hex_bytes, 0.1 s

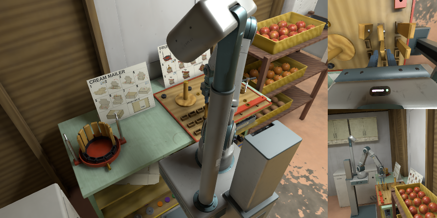R 213 875 1001, 0 100 0, 51 0 -86, 24. Base. Camera 1005, -3 67 74, 100 5 0

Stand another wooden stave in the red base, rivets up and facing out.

800800800800800800FFF800800800
